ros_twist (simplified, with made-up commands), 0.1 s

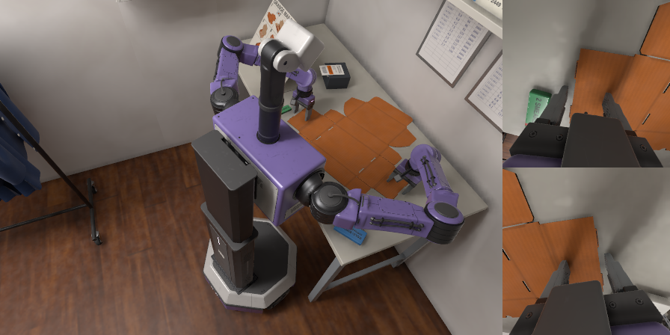R 523 -289 15, 0 8 -100, 7 -99 -8, 65. L 485 239 15, 0 -7 -100, 7 -99 7, 64. Base. Camera -363 -432 1086, 36 44 -82, 79 -62 1

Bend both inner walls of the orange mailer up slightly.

right_twist: {linear: {x: 0.000, y: 0.021, z: 0.000}, angular: {x: 0.00, y: 0.00, z: 0.00}}
right_gripper: {position: 0.064}
left_twist: {linear: {x: 0.009, y: -0.021, z: 0.010}, angular: {x: 0.00, y: 0.00, z: 0.00}}
left_gripper: {position: 0.064}
cmd_vel: {linear: {x: 0.000, y: 0.000}, angular: {z: 0.00}}
